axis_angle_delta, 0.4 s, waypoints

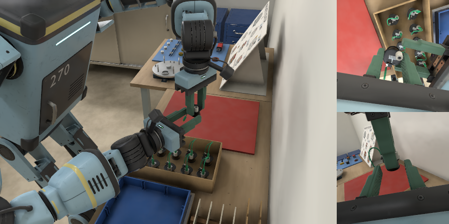R 495 -38 183, 50 87 0, 87 -50 2, 43. L 506 -18 200, 1 0 -100, -49 -87 -1, 32. Base. Camera 644 -654 667, -26 76 -60, 95 30 -4

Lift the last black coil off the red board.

right position: 1.0 1.7 0.0; rotation: -0.91 0.14 -0.39 0.1
left position: 0.0 0.0 0.0; rotation: -0.49 0.02 0.87 0.2; gripper: 0.1
base: 0.0 0.0 0.0
